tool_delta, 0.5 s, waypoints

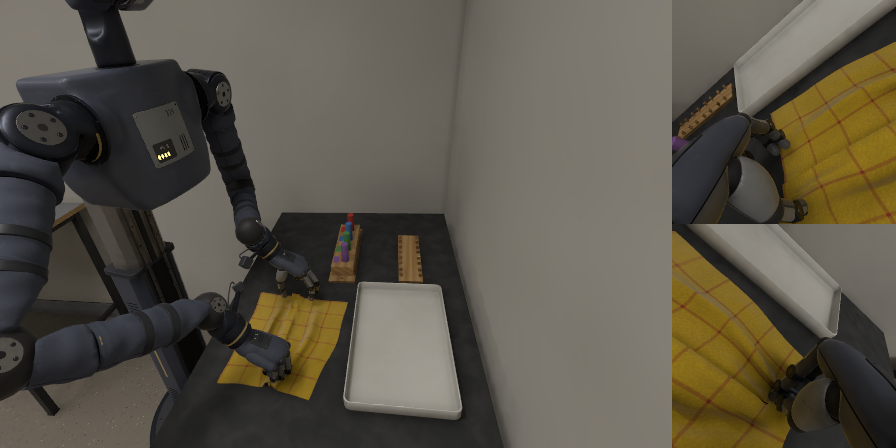R -175 669 507, 0 100 -1, 99 0 -12, 0, tips 14 44 121, 23 44 123, 5 44 123, -10 43 56, -22 42 51. L -150 649 741, 0 100 -1, -99 0 12, 60, tips 15 -9 125, 24 -85 126, 6 -84 125, -10 -41 66, -22 -39 60. Camera 685, -3 50 86, 100 7 0

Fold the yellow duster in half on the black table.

R500501501t505517491i496490495m500491494r500500500l500500500 L500500507500500500499t500500500i500500500m500500501r500501500l500500500
